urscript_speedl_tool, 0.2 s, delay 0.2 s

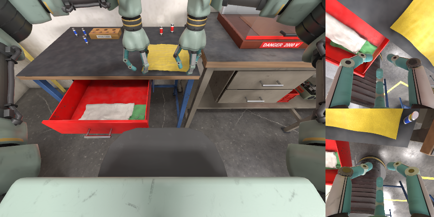R 105 300 425, 0 100 0, 91 0 -41, 40, tips 0 -28 147, 24 14 147, -24 14 147. L -95 301 424, 0 100 0, 42 0 91, 39, tips 0 28 147, 24 -14 147, -24 -14 147. Base. Head 0 55. Camera 1185, 0 82 57, 100 0 0

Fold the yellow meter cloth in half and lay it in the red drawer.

speedl(in_tool([0.109, -0.011, 0.014, 0.00, -0.02, -0.73]), a=5) # right
rq_move(184) # right
set_thumb([0.000, 0.000, 0.000]) # right
set_index([0.000, 0.000, 0.000]) # right
set_middle([0.000, 0.000, 0.000]) # right
speedl(in_tool([0.037, 0.109, 0.016, -0.01, 0.01, 0.13]), a=5) # left
rq_move(184) # left
set_thumb([0.000, 0.000, 0.000]) # left
set_index([0.000, 0.000, 0.000]) # left
set_middle([0.000, 0.000, 0.000]) # left
set_base([0.000, 0.000, 0.00])
set_head([0.00, 0.00])
